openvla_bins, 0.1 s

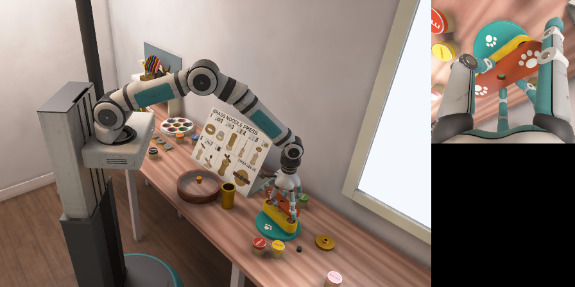R 269 228 1318, -4 85 52, 84 -26 48, 53, tips 0 -36 146, 99 -32 140, 20 27 146, -20 28 146, -95 -31 143. Base. Camera 1004, 4 -85 -52

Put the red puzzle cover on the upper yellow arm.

128 132 131 128 128 128 62 128 128 128 128 128 128 128 128 128 128 128 128 128 128 128 128 128 128
